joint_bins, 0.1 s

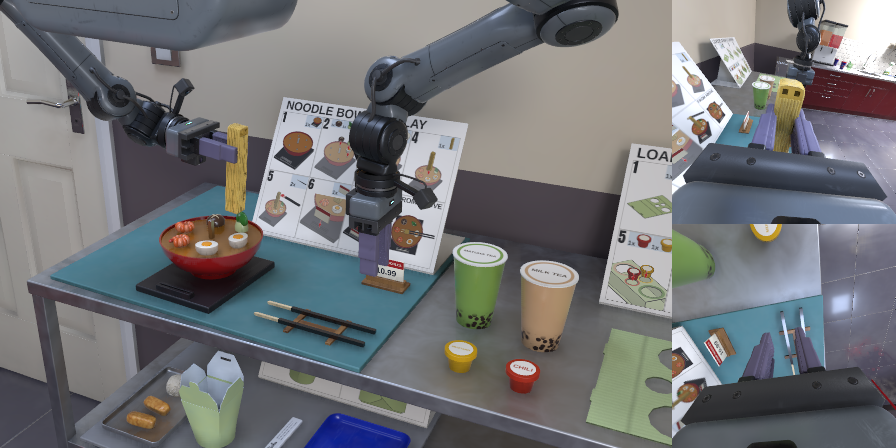R joints 69 28 -117 107 -58 -28 72, 308 -126 1009, 0 0 -100, -100 -7 0, 32. L joints 46 62 -105 91 10 56 -138, 355 181 1126, 3 -100 -9, -100 -3 0, 24. Torso joints 717. Base. Camera -658 -633 1556, 78 47 -40, 52 -86 1

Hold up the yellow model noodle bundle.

122 121 125 114 136 129 121 86 120 130 134 120 135 142 133 0 127 128 128 128
